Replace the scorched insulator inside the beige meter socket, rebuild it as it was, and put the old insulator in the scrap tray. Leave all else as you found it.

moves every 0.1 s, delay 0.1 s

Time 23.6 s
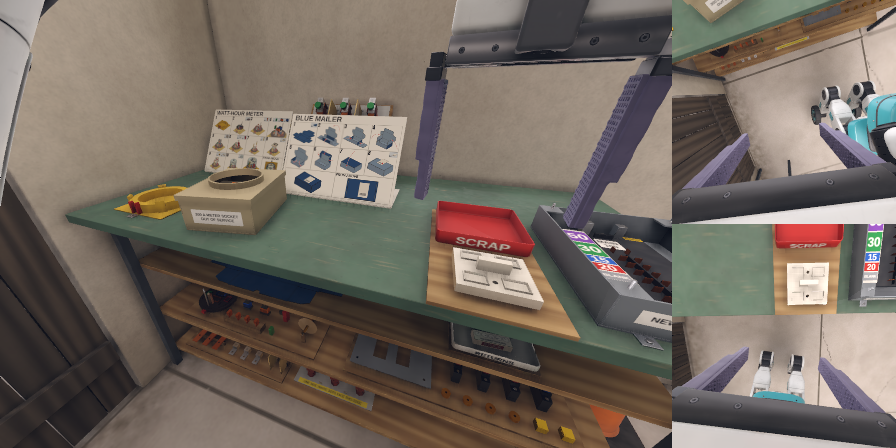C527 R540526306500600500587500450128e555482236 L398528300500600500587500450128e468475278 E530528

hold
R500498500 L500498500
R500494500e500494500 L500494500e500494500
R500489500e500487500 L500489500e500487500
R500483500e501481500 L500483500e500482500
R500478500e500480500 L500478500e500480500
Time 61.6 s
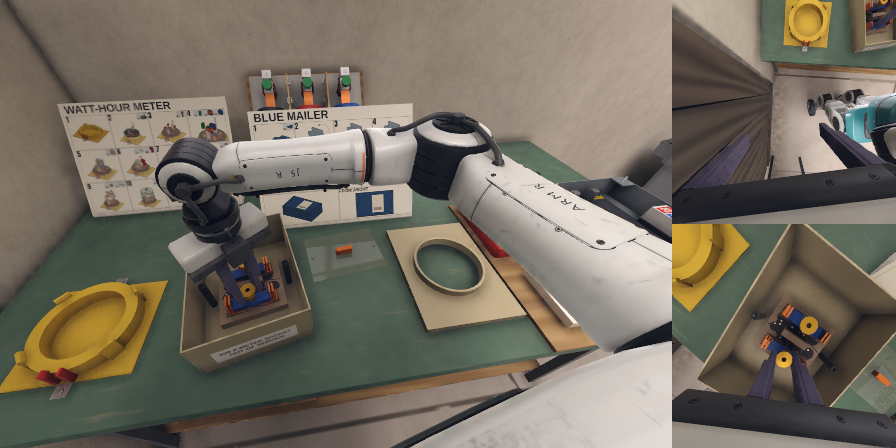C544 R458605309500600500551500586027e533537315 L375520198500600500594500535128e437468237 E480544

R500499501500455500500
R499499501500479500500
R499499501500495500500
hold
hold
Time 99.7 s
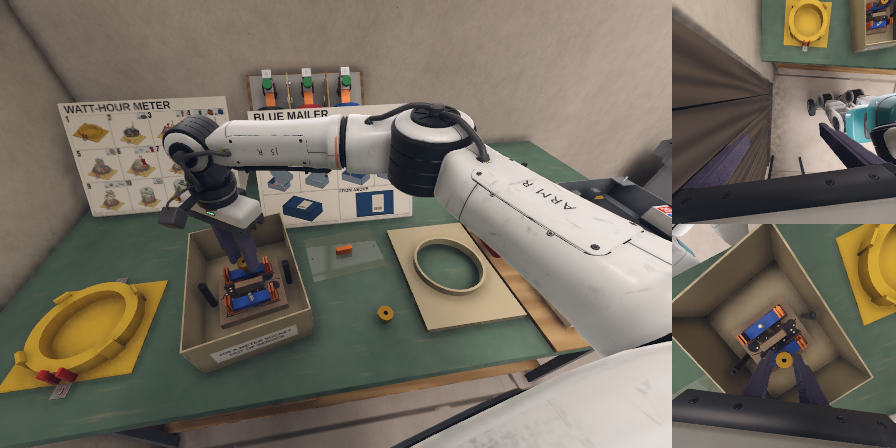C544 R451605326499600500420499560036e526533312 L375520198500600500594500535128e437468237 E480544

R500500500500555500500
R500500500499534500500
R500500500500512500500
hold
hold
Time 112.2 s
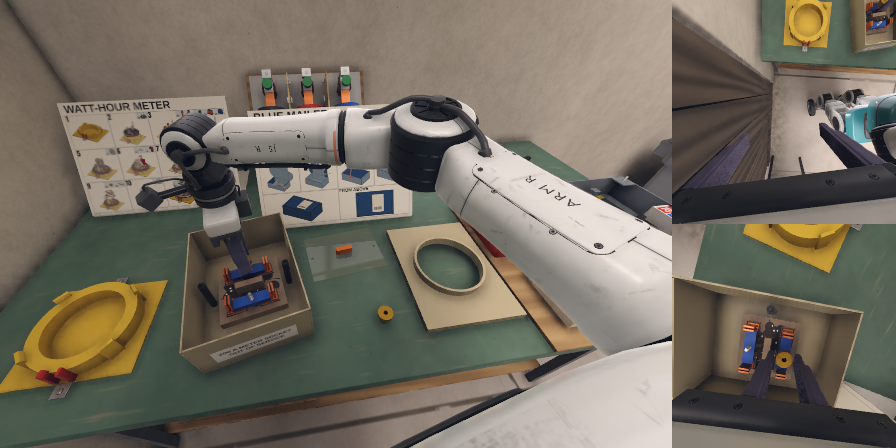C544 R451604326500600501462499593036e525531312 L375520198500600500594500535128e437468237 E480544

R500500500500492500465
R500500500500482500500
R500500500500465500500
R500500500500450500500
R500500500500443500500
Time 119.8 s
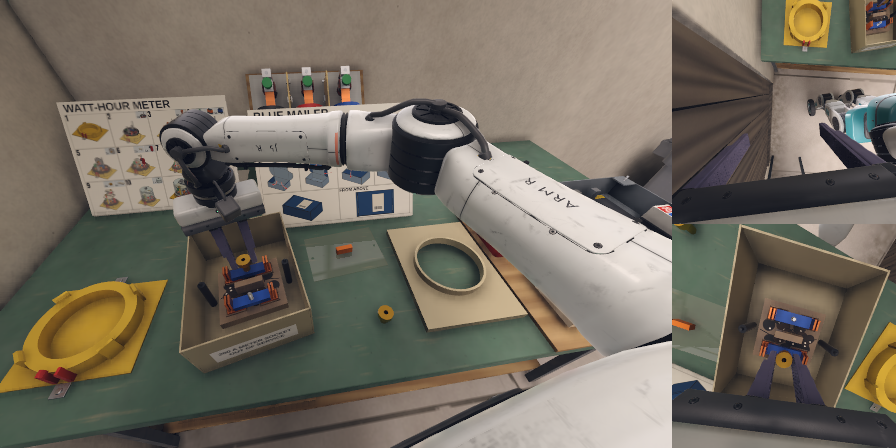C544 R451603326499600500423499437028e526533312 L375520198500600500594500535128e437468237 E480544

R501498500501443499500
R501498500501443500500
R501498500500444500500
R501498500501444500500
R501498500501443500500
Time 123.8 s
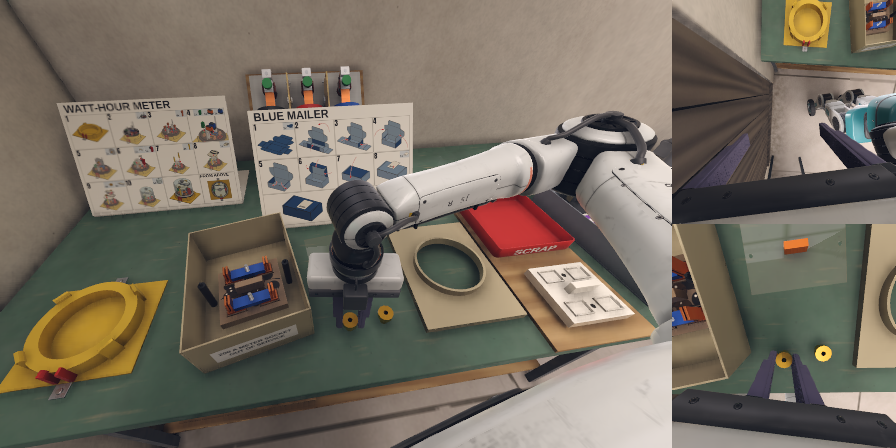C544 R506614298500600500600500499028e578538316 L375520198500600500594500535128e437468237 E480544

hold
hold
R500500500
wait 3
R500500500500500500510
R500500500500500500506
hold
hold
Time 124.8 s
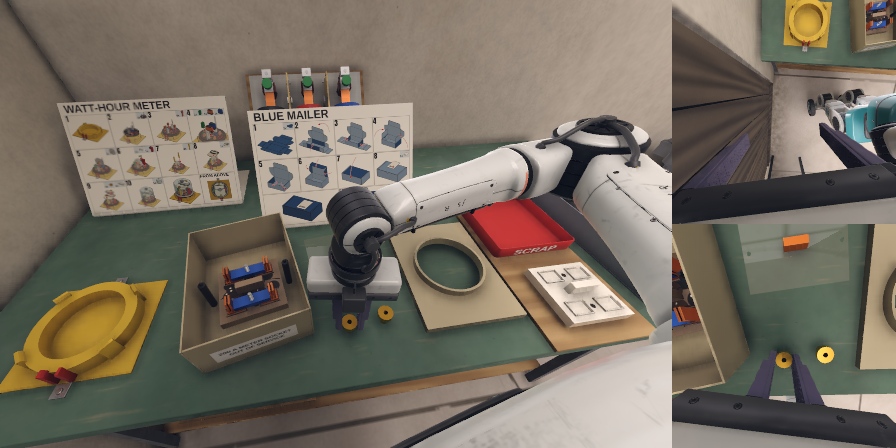C544 R506614298500600500600500498034e578538316 L375520198500600500594500535128e437468237 E480544

hold
hold
R500496500
R500485500
R499472501500503500500
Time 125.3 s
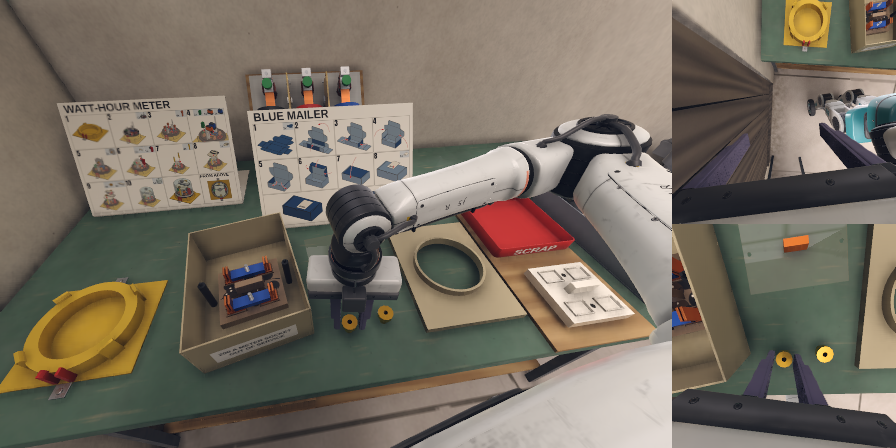C544 R506611298500600500600500498034e578537316 L375520198500600500594500535128e437468237 E480544

R495458501500511500500
R486454503500520500500
R471462506500526500500
R457474509500529500500
R450487511500530500500e453488504
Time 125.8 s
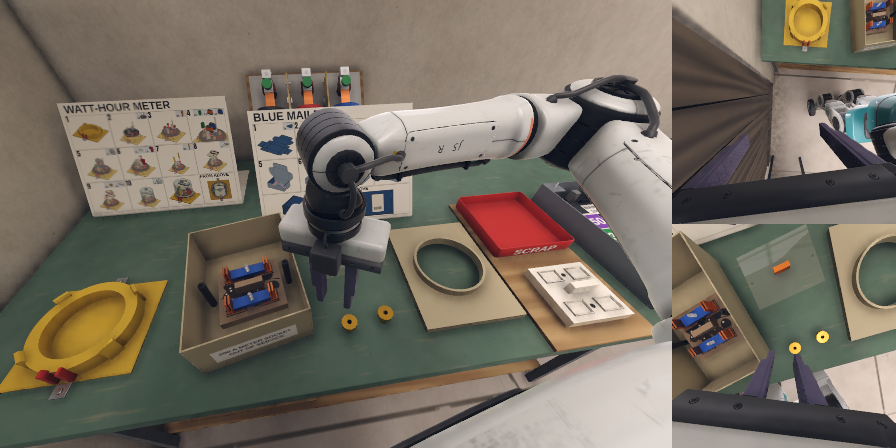C544 R494591300500600501592500461034e567527318 L375520198500600500594500535128e437468237 E480544

R448499512500531500500e452492501
R447508513500531501500
R448514513501530501500
R451521512501530501500
R458525510501527501500
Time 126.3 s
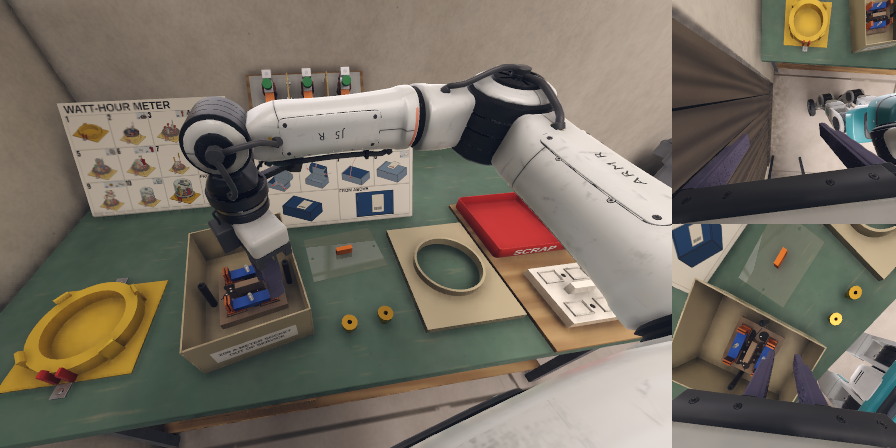C544 R466596307501600500555499416034e540527316 L375520198500600500594500534128e437468237 E480544

R472525507501521501500
R485519505501514501500
R495511503
hold
R500501500
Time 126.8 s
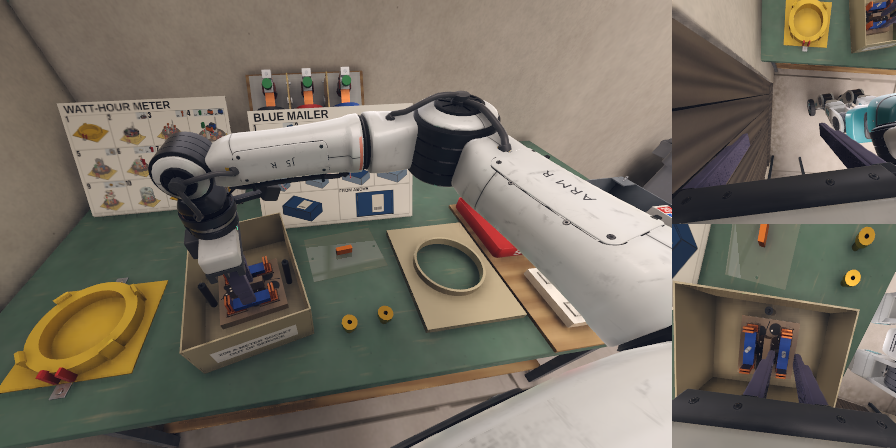C544 R458604309501600500535500406034e532531314 L375520198500600500594500535128e437468237 E480544

R500500500
R500503500500500500497
R500511500
R500517500
R500519501500500501500
R500516500
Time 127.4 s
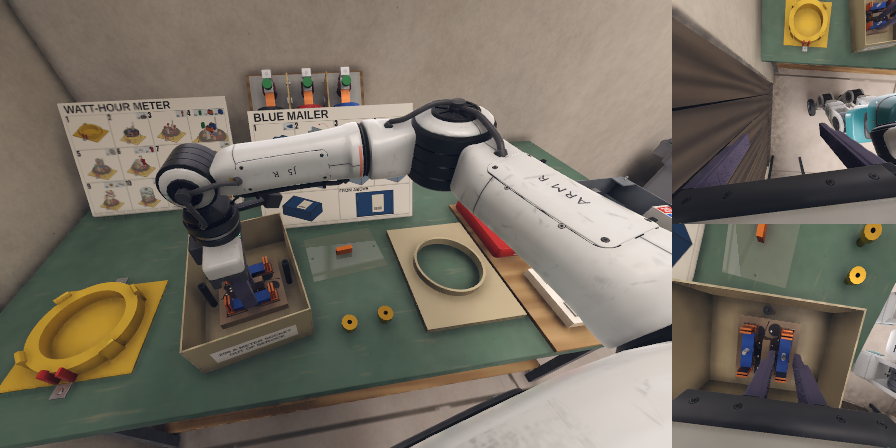C544 R458609309500600500535500406031e532534314 L375520198500600500594500535128e437468237 E480544

R500510500
R499505500
hold
hold
hold
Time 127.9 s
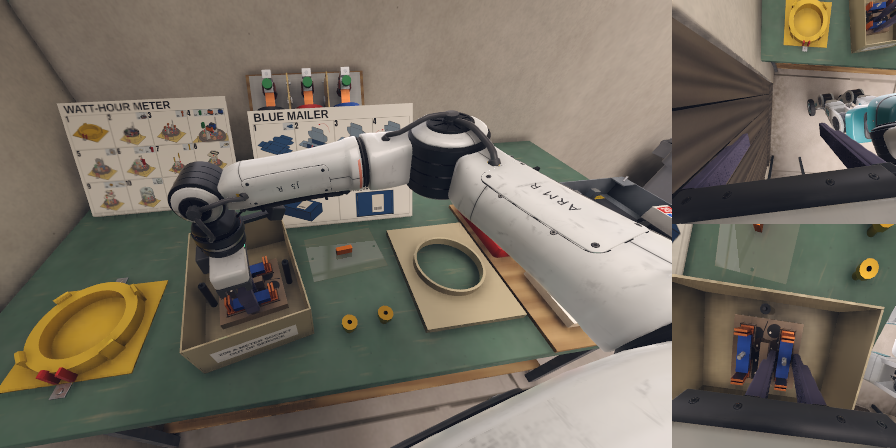C544 R457613309500600500535500406031e532536314 L375520198500600500594500535128e437468237 E480544

R501500500500500500469
hold
hold
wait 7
R500497500
R500490500
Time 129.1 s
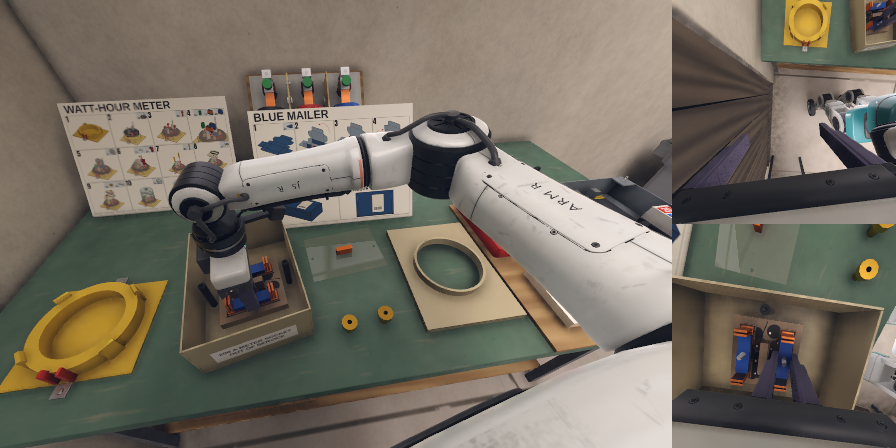C544 R458613309500600500535500406021e532536315 L375520198500600500594500535128e437468237 E480544

R500480500
R501467500
R508460501
R523463504
R538470507
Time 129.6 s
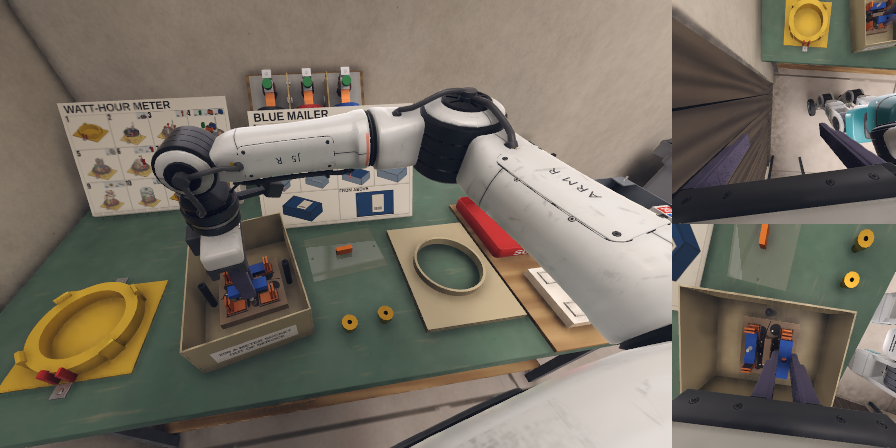C544 R460598309499600501535501406021e538527316 L375520198500600500594500535128e437468237 E480544

R547480508
R551489508
R553497509
R553503509
R553510509e550504495
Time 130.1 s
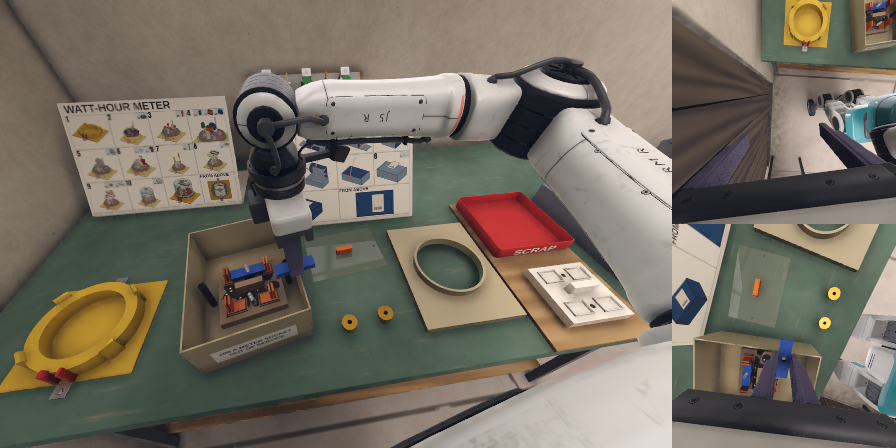C544 R487590314499600501535501406021e566525318 L375520198500600500594500535128e437468237 E480544

R551515509
R548520508
R545528507
R539536506500500499500
R530540505
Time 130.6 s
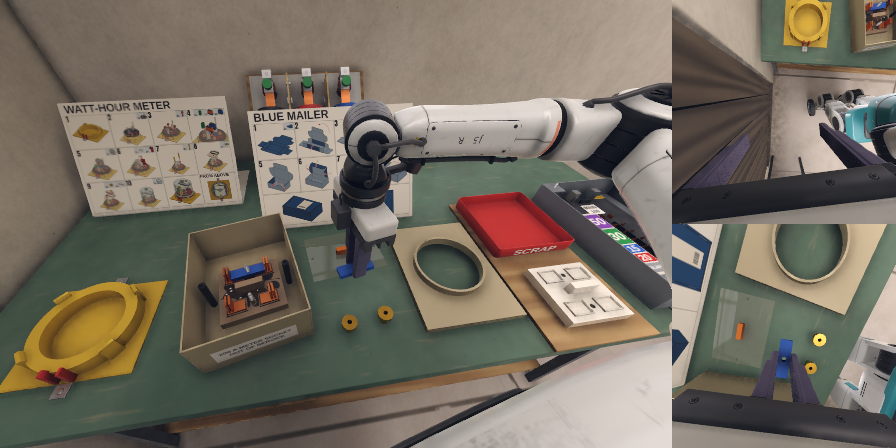C544 R513601318499600500535501406021e590532312 L375520198500600500594500535128e437468237 E480544

R518540504
R509535502
R504525501
R501514500
R500505500
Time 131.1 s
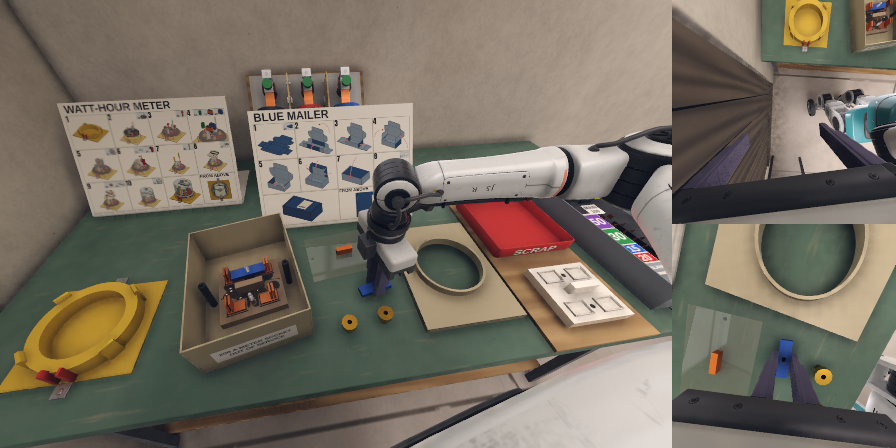C544 R521619320500600500535500406021e594539310 L375520198500600500594500535128e437468237 E480544

hold
hold
R500500500
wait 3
R500500500500500500510
hold
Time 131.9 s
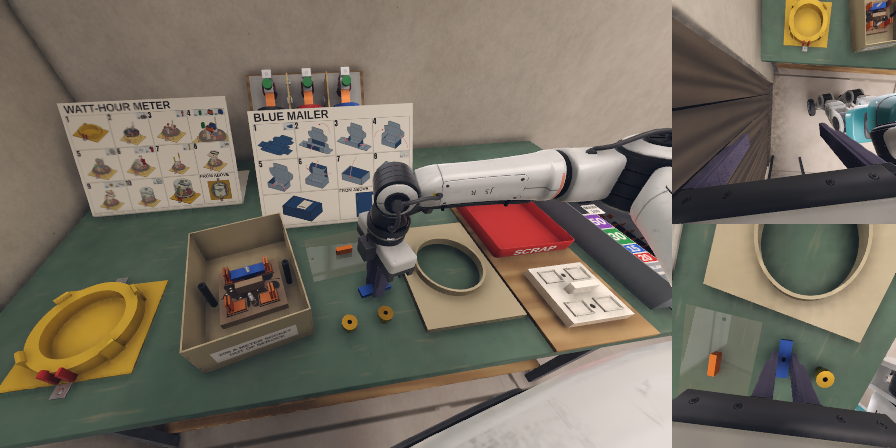C544 R521619320500600501535501406021e594539310 L375520198500600500594500535128e437468237 E480544

hold
hold
hold
hold
R500498500
R499490500
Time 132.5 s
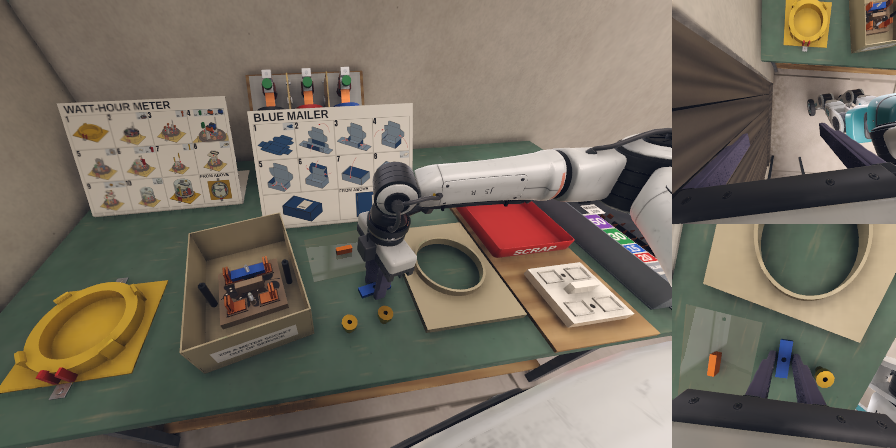C544 R521619320500600501535500406031e594539310 L375520198500600500594500535128e437468237 E480544

R496479500
R485469501
R474464502
R464466503
R458471503
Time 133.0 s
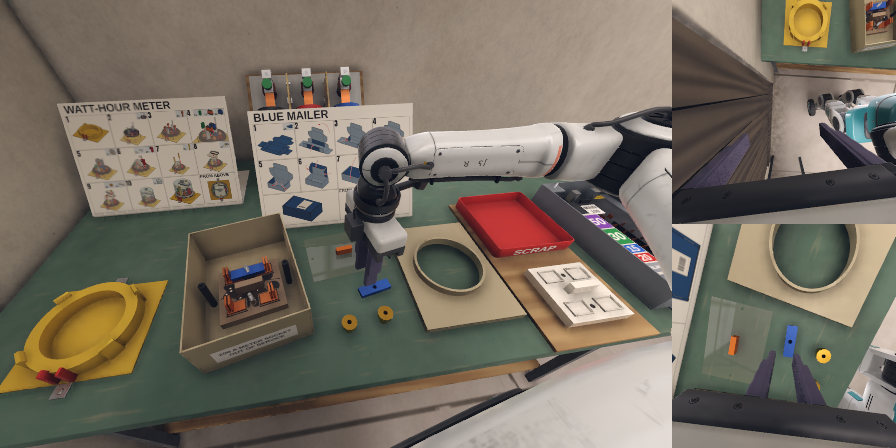C544 R510603321500600501535501406031e585533314 L375520198500600500594500535128e437468237 E480544

R455477504
R453480504e455486509
R452484504
R450486505
R449490505
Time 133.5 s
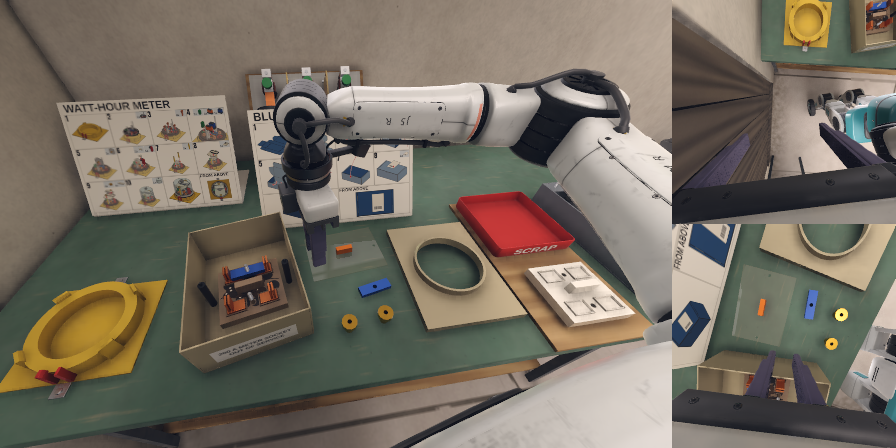C544 R484592323501600500535500406031e559527318 L375520198500600500594500535128e437468237 E480544

R449495504
R450500504
R451507505
R455518505
R463526504
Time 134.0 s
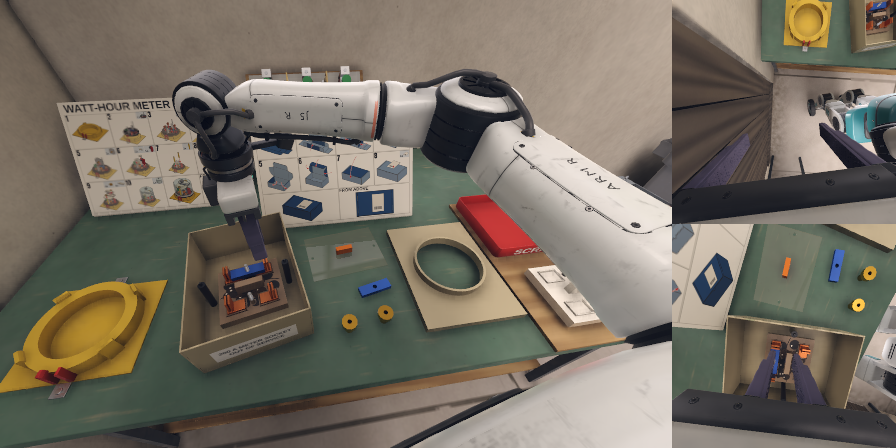C544 R457594325501600500535499406031e531528314 L375520198500600500594500535128e437468237 E480544

R479527503
R492523503
R498513502
hold
hold
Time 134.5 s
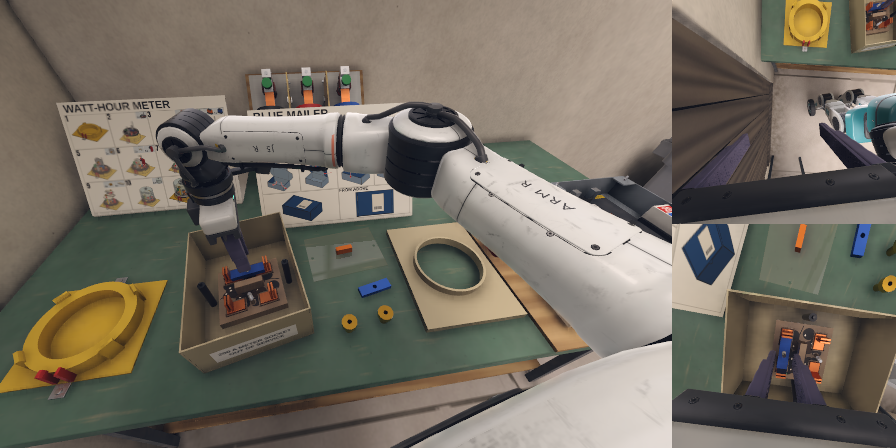C544 R451603326500600500535500406031e525533311 L375520198500600500594500534128e437468237 E480544

hold
R501509501
R501518501
R501520501
R500517500
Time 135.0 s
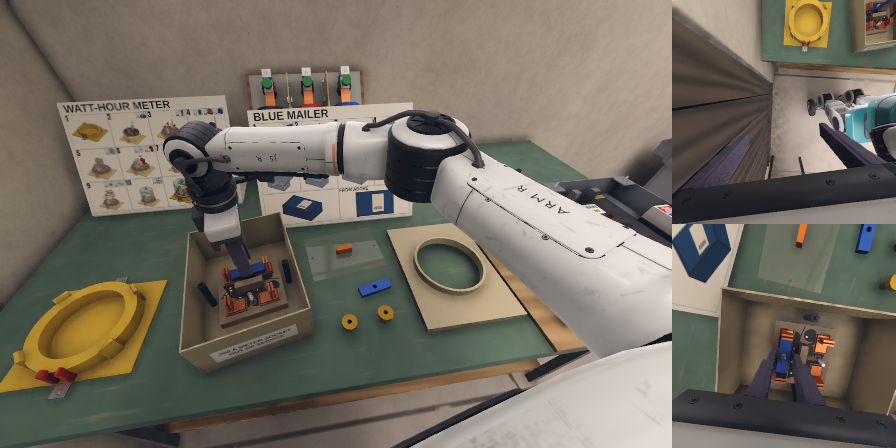C544 R451609326500600501535500406031e525536312 L375520198500600500594500535128e437468237 E480544

R500512499
R500506500
R500503500
R500501500
hold
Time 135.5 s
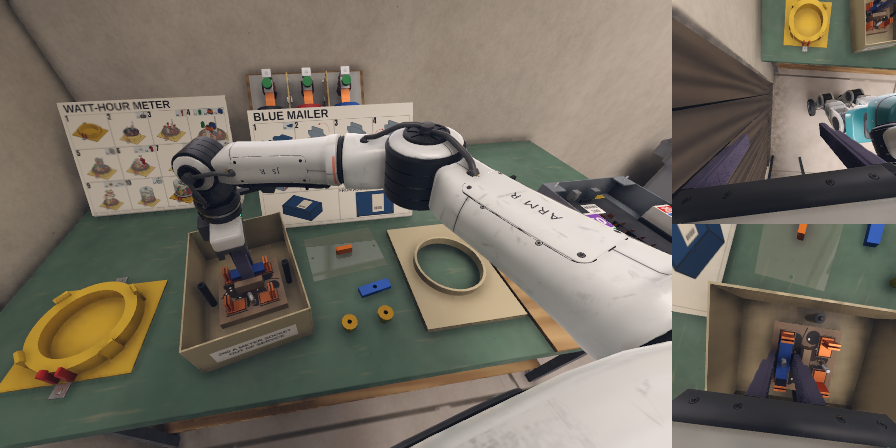C544 R451613326500600501535500406031e525538312 L375520198500600500594500535128e437468237 E480544

hold
R500500500499500500469
hold
R500500500500500500500
hold
hold
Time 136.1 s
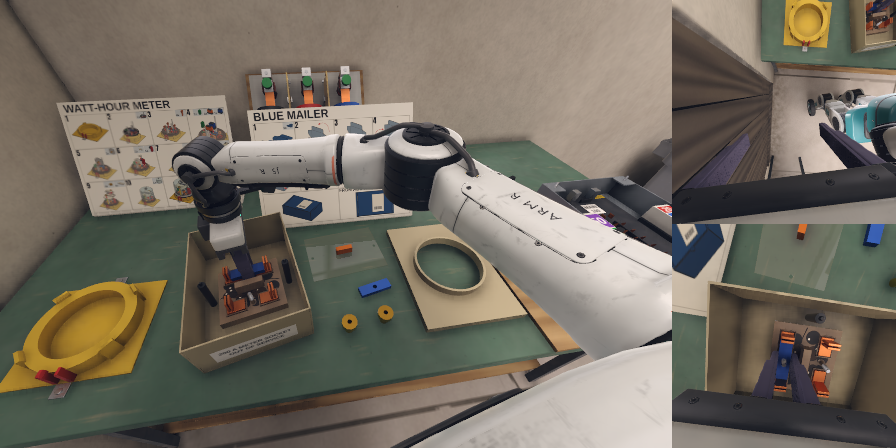C544 R451613326500600500535500406021e525538311 L375520198500600500594500535128e437468237 E480544

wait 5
R500496500
R500489500
R500481500
R501472500
R510468498
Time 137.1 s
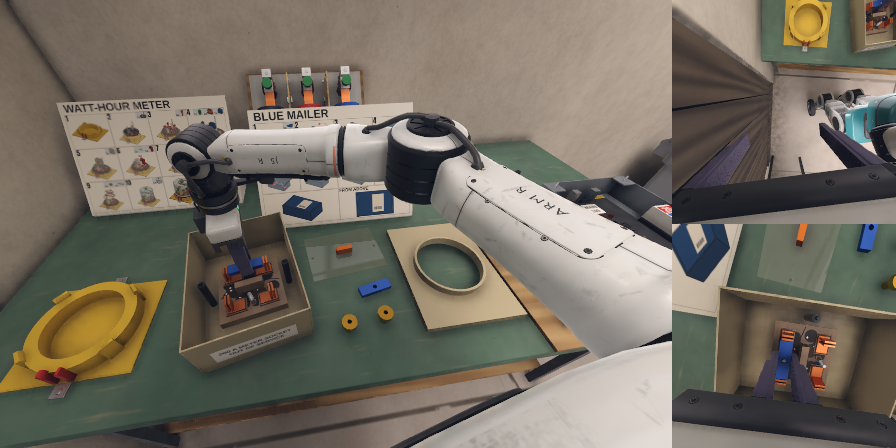C544 R452605326500600500535500406021e526534312 L375520198500600500594500535128e437468237 E480544

R523468495
R535471491
R543476489
R547482488
R549488488
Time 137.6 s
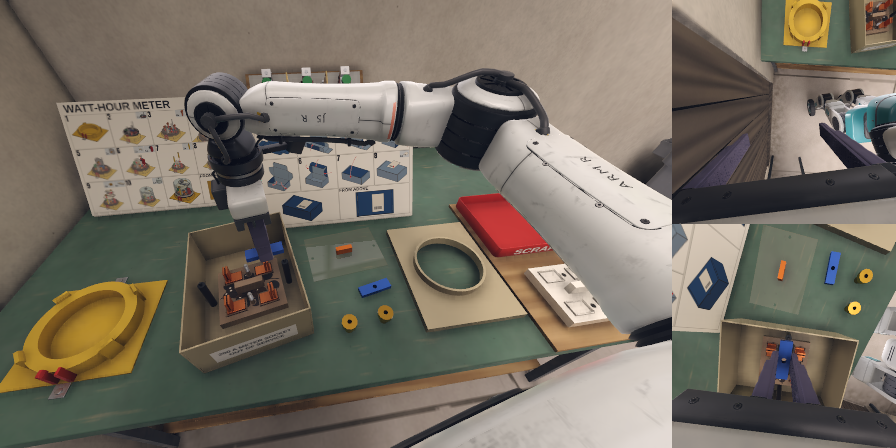C544 R471590321499600501535501406021e546526317 L375520198500600500594500535128e437468237 E480544

R550495488
R550503488
R546514489
R540528490
R529539493e526516497
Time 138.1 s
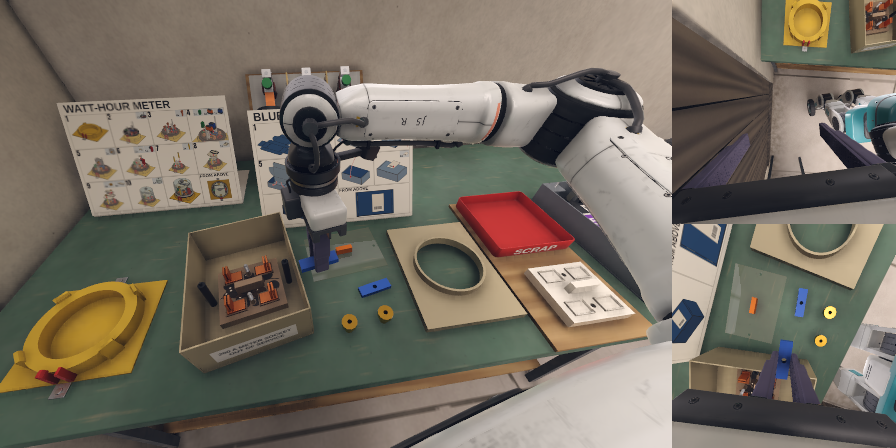C544 R496595315499600501535501406021e571529318 L375520198500600500594500535128e437468237 E480544

R516547496e514518498
R507547498
R503541499
R501529500
R500519500
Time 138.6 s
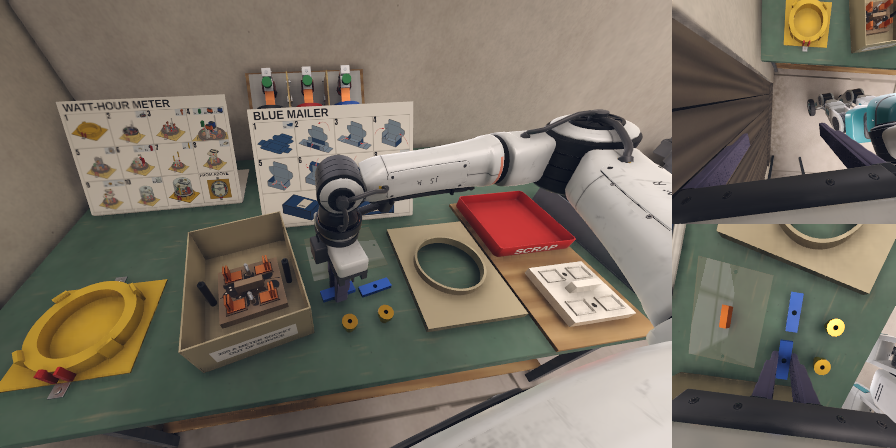C544 R501617314500600500535500406021e575538317 L375519198500600500594500535128e437468237 E480544

R499510500
R499504500
hold
hold
R500501500500500500510
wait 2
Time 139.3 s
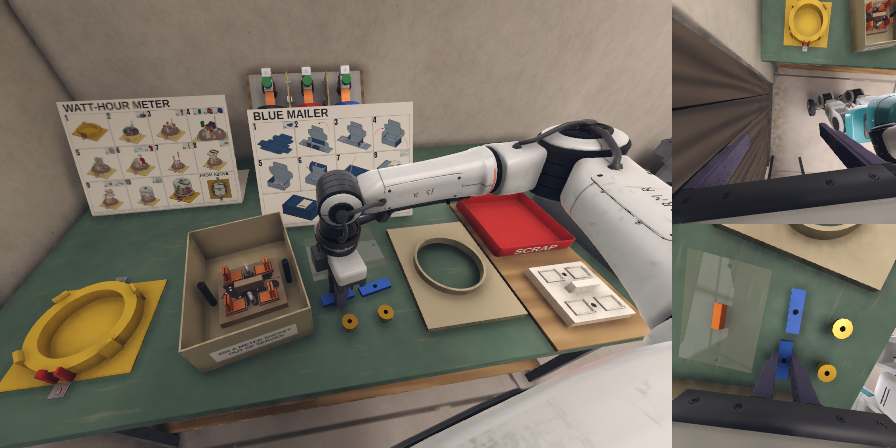C544 R500619314500600500535500406021e575540317 L375519198500600500594500535128e437468237 E480544

hold
hold
hold
R500493500
R500482500
R497468500
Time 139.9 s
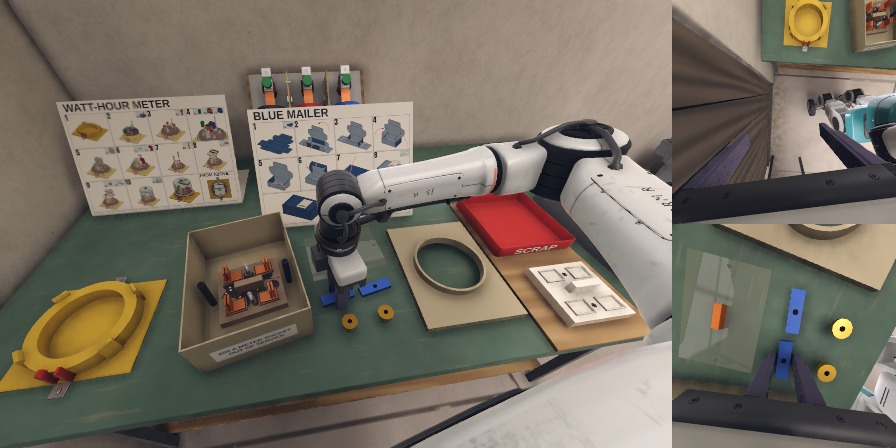C544 R501617314500600500535500406031e575538317 L375519198500600500594500535128e437468237 E480544

R493456501
R484452501
R473455502
R463464503
R455476503
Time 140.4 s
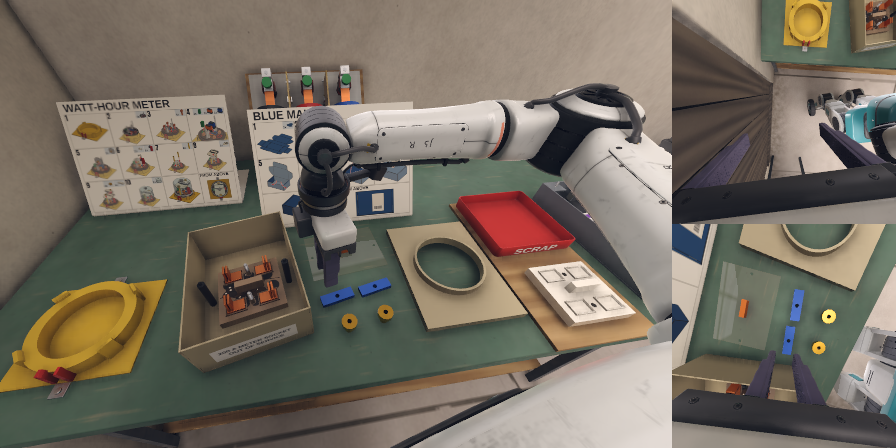C544 R491594315500600500535500406031e564528318 L375519198500600500594500535128e437468237 E480544

R450490503e448490499
R447501504
R448512504
R451522504
R461525503
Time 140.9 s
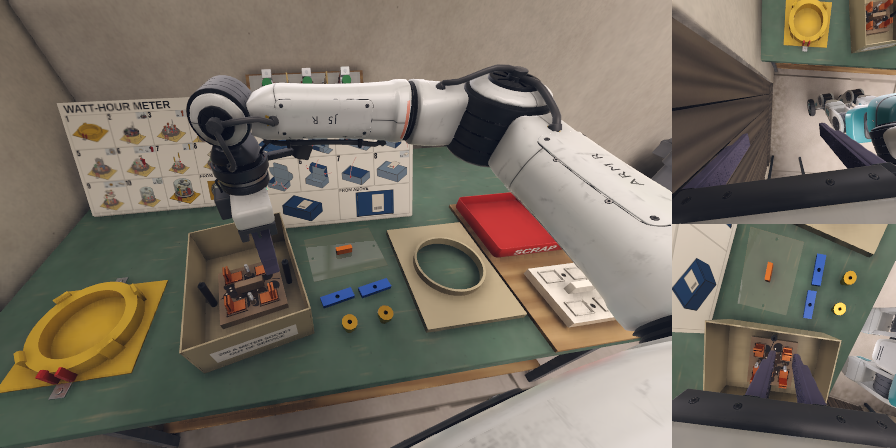C544 R464594316501600499535499406031e536528315 L375520198500600500594500534128e437468237 E480544

R476524502
R489518502
R496509502
R499502501
hold
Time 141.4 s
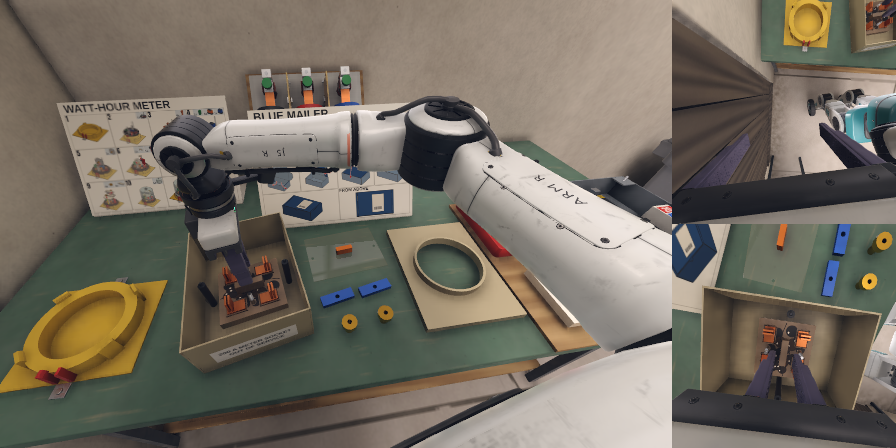C544 R454602317500600500535500406031e529532313 L375520198500600500594500535128e437468237 E480544

hold
R500509500
R500519500
R500522500
R500520500
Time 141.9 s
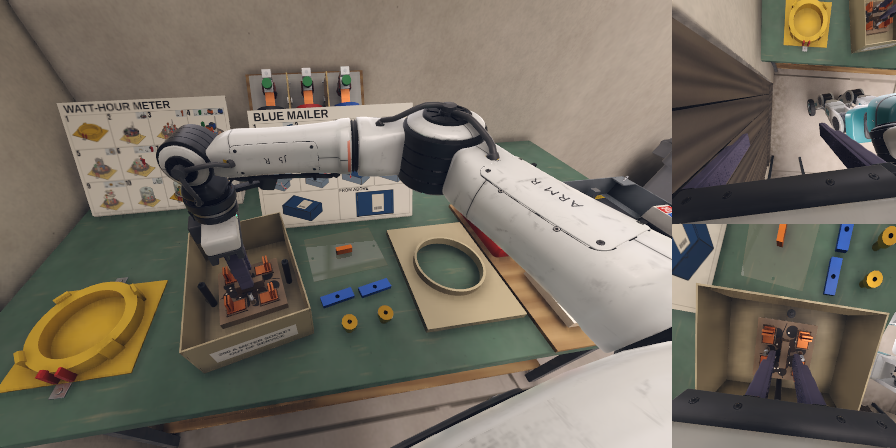C544 R454607317500600500535500406031e529535313 L375520198500600500594500535128e437468237 E480544

R500513500
R500507500
hold
hold
hold
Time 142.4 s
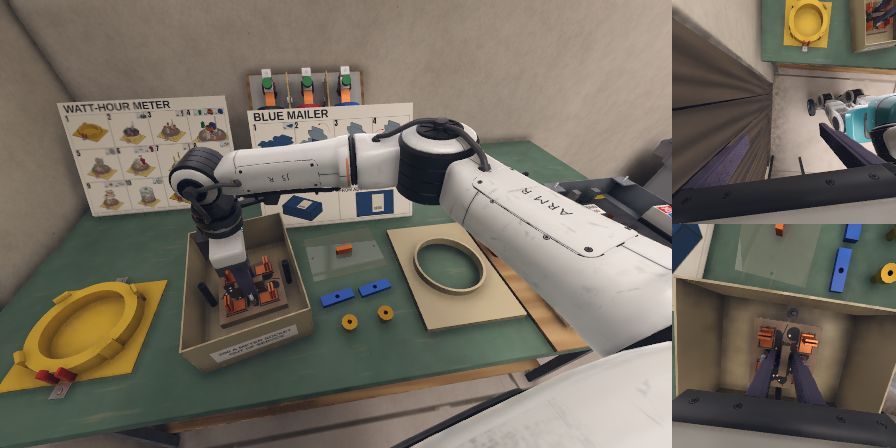C544 R454612317500600500535500406031e529537313 L375520198500600500594500535128e437468237 E480544

R500500500500500500469
hold
hold
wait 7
R500496500
R500489500
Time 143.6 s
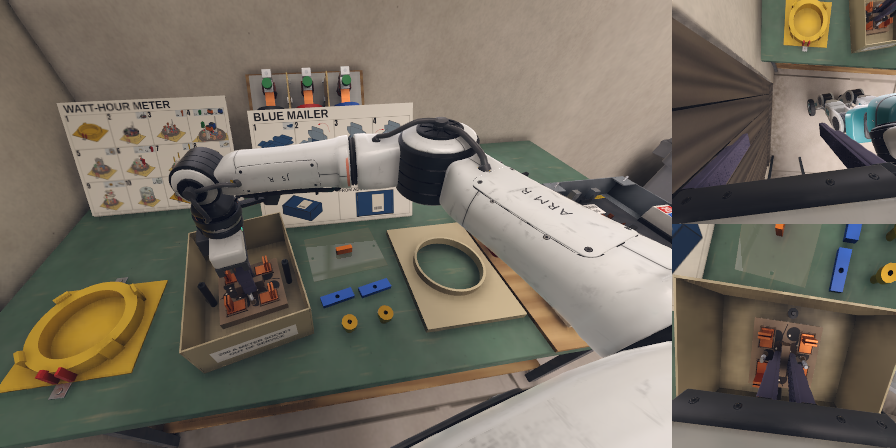C544 R454612317500600500535500406014e529537313 L375520198500600500594500535128e437468237 E480544

R500474500
R500457500
R500445500
R502443501
R511448504500501500500
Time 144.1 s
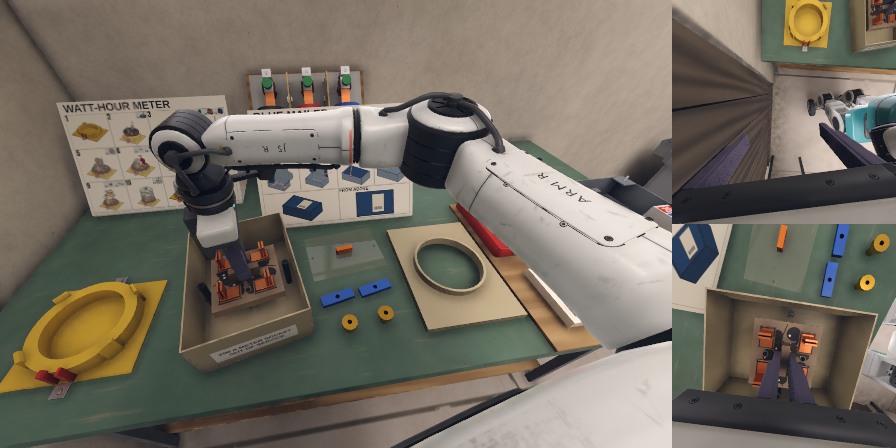C544 R455594317500600500535500406014e530527313 L375520198500600500594500535128e437468237 E480544

R526456507
R539466510500502500500
R547475512500502500500
R550482514500502500500
R552486514
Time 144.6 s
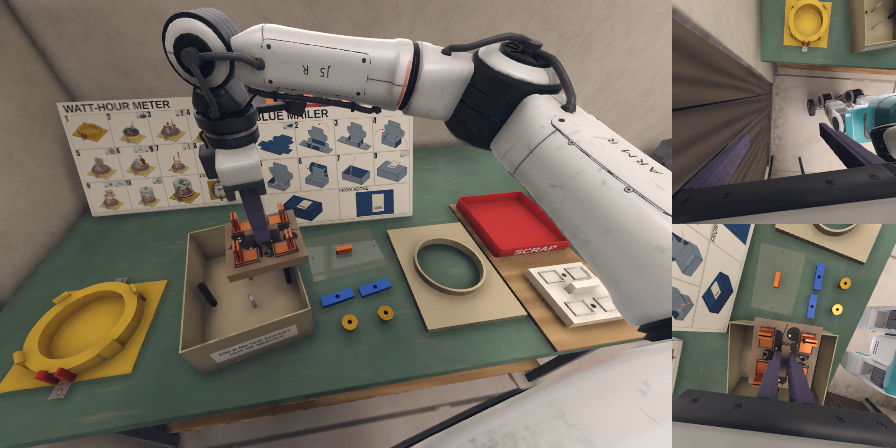C544 R473576322500600500532500405014e550519317 L375520198500600500594500535128e437468237 E480544

R552489514500502500500
R552492514
R552494514500502499500
R553496514499503499500
R553497514e545502489
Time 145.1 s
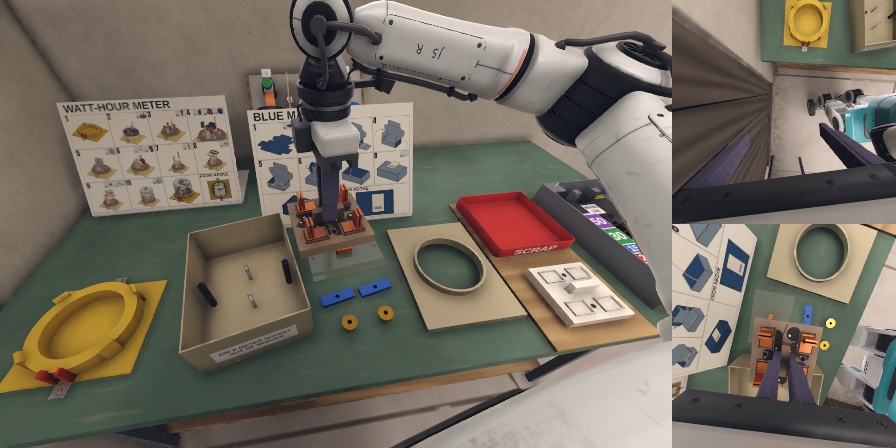C544 R502573330500600500529500404014e577521315 L375520198500600500594500535128e437468237 E480544

R552498513500502500500e544502486
R552498513e541504484
R552499514500502499500e537507483
R552500514500503499500e534507482
R552501514e533506480
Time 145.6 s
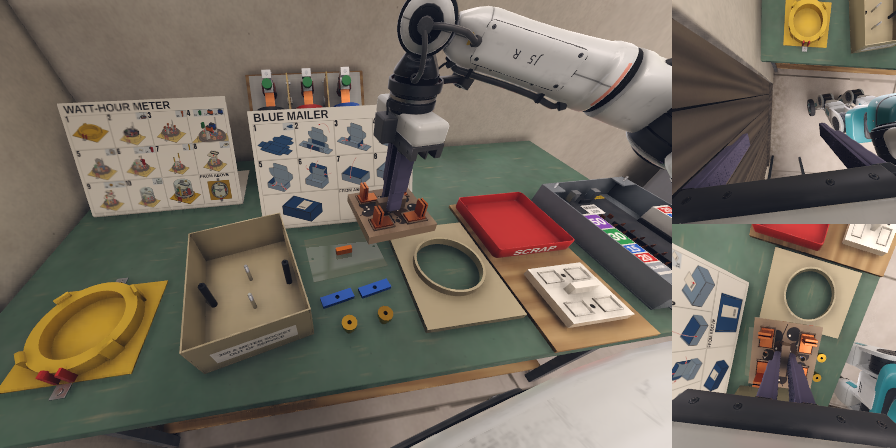C544 R531574338500600500525500403014e599525306 L375520198500600500594500534128e437468237 E480544

R552502514500502499500e529505480
R552503514500502499500
R551504514500502500500
R551504513500502500500
R551505513500502499500
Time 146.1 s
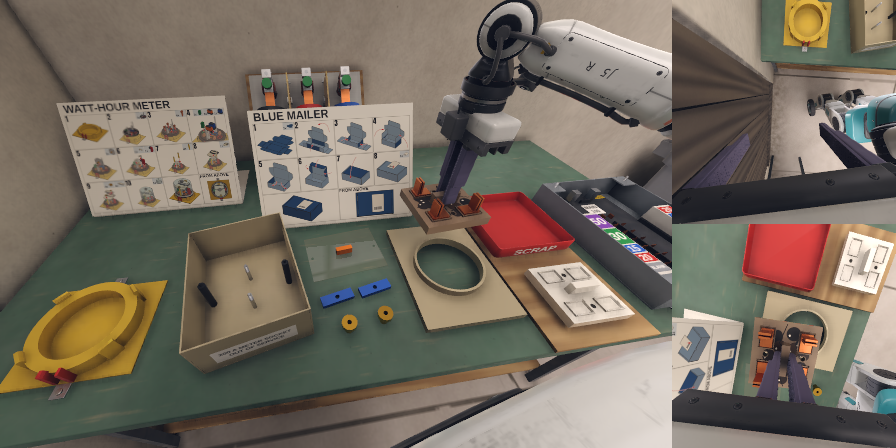C544 R560577346500600499522500402014e613529295 L375520198500600500594500535128e437468237 E480544

R551506514501502499500
R551508514501503500500
R551508513
R550510513500502499500
R549512513500502499500
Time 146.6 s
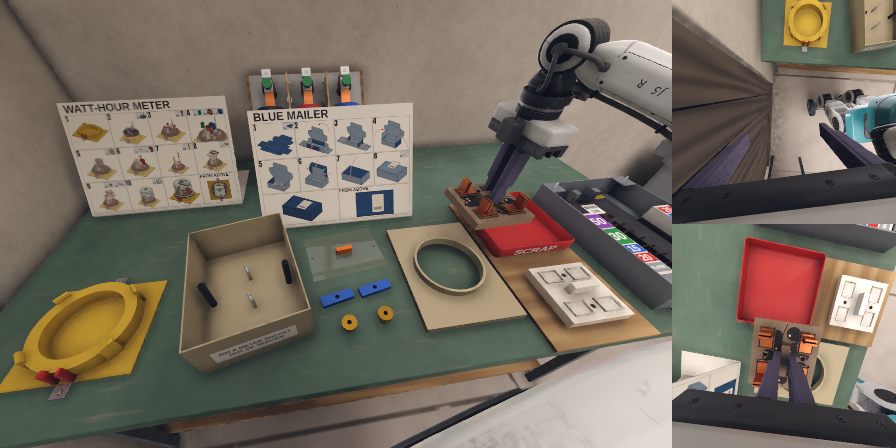C544 R588583354500600500518500402014e620532287 L375520198500600500594500535128e437468237 E480544

R547515513500502499500
R545518513500502500500
R537519510
R523518506501501499500e499500500
R510512503
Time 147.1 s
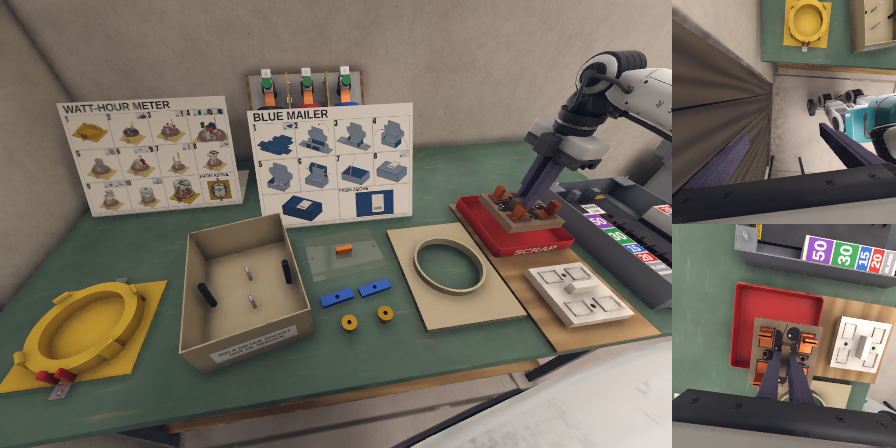C544 R612595360500600499515499401014e621534286 L375520198500600500594500535128e437468237 E480544

R502503501
hold
hold
hold
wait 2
R498495499
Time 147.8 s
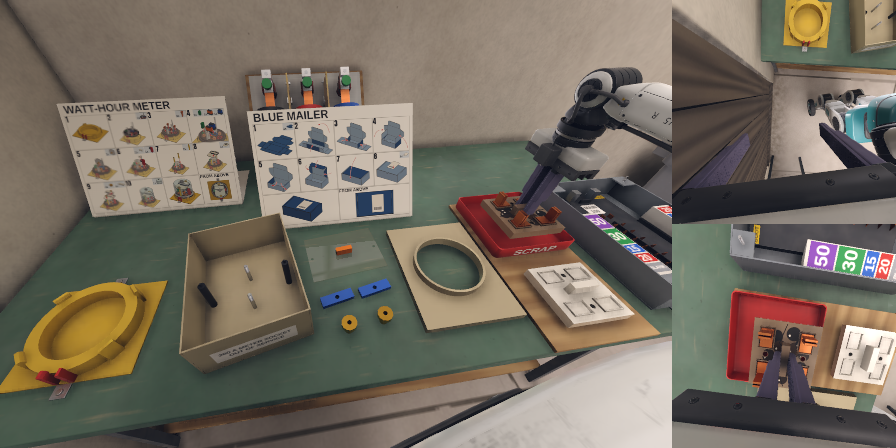C544 R614598361500600500515500401014e621534286 L375520198500600500594500535128e437468237 E480544

hold
hold
hold
R495505499
R492514499
R494520499
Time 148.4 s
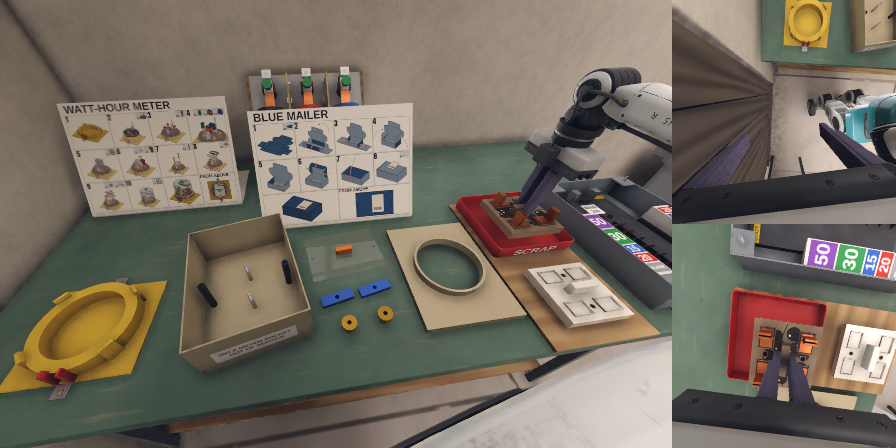C544 R612600361500600500515500401014e621535286 L375520198500600500594500535128e437468237 E480544

R498522499
R499517499
R499509499
R499502499
hold
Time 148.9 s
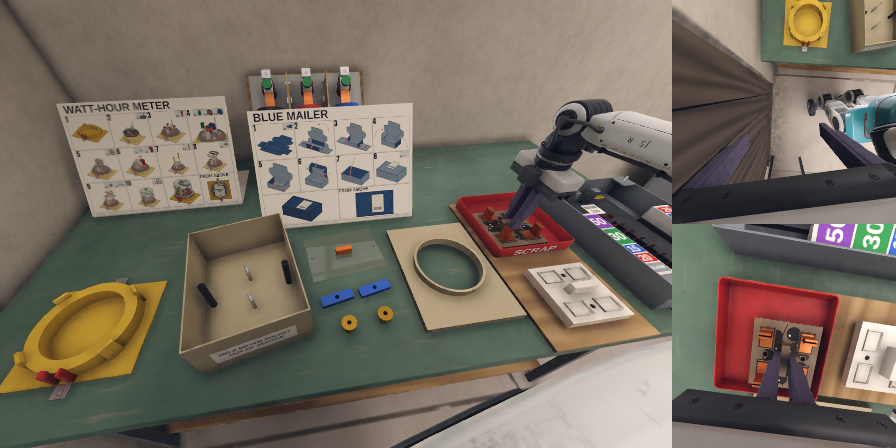C544 R611611361500600500515500401014e621537286 L375520198500600500594500535128e437468237 E480544

hold
hold
R500500500500500500517
hold
hold
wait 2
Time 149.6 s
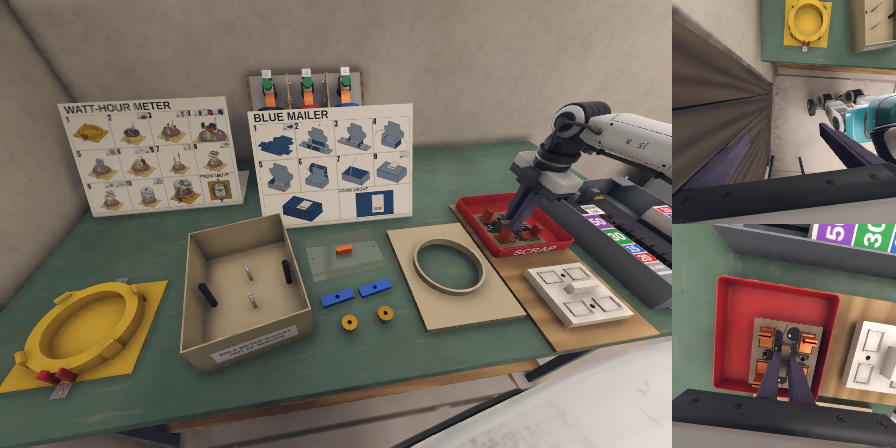C544 R611611361500600500515500401020e621537287 L375520198500600500594500535128e437468237 E480544

hold
R501496499
R501488499
R498479498
R494473494
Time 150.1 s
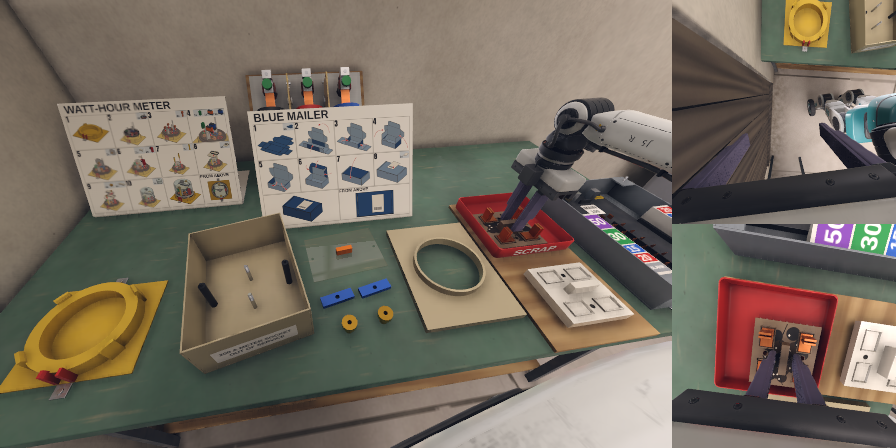C544 R611607361500600500515500401031e621536286 L375520198500600500594500535128e437468237 E480544

R488476486
R481485478
R481496477
R486504484
R492507491
